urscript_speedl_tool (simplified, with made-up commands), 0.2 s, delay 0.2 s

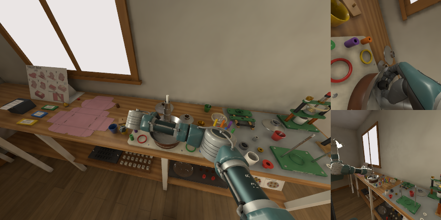R -52 510 431, 50 87 5, -11 0 99, 16, tips 9 31 124, 24 63 124, 5 62 124, -10 43 56, -22 42 51. Base. Camera 607, 0 66 75, 100 0 0

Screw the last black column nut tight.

speedl(in_tool([0.000, 0.000, 0.000, 0.00, 0.00, 0.00]), a=5)
rq_move(201)
set_thumb([0.000, -0.006, 0.001])
set_index([0.000, 0.006, 0.000])
set_middle([0.000, 0.013, 0.004])
set_ring([0.000, 0.000, 0.000])
set_little([0.000, 0.000, 0.000])
set_base([0.000, 0.000, 0.00])
